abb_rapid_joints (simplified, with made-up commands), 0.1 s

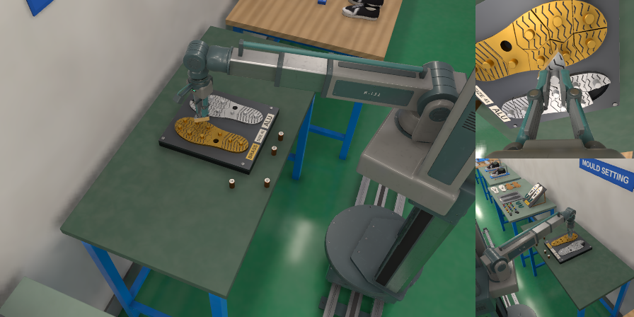R joints -26 93 119 119 0 -93 -60, 678 301 959, 0 0 -100, 100 -8 0, 13. Torso joints 659. Base. Camera -13 1063 2009, 36 -50 -79, -82 -58 -1
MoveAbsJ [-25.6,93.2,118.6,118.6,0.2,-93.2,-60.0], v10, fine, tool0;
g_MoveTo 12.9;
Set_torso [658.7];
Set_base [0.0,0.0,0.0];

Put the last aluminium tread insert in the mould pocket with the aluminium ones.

MoveAbsJ [-19.6,92.7,133.0,132.9,-0.3,-92.6,-50.6], v600, fine, tool0;
g_MoveTo 0.1;
Set_base [0.0,-0.1,0.0];
